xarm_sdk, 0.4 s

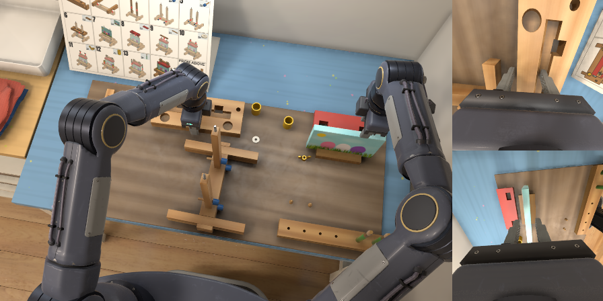R 584 -332 189, 0 0 -100, -100 -1 0, 32. L 594 91 36, 0 0 -100, 100 3 0, 53. Base. Camera 110 -91 1166, 34 7 -94, 18 -98 -1
right.set_servo_cartesian([584.0, -332.0, 189.3, 179.7, 0.1, -89.4])
right.set_gripper_position(244)
left.set_servo_cartesian([593.8, 90.6, 36.4, -180.0, -0.1, 91.6])
left.set_gripper_position(407)
base.move(0.0, 0.0, 0.0)

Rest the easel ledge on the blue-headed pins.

right.set_servo_cartesian([584.0, -332.0, 189.3, 179.7, 0.1, -89.3])
left.set_servo_cartesian([593.7, 90.4, 36.9, -179.9, -0.2, 91.6])
left.set_gripper_position(248)
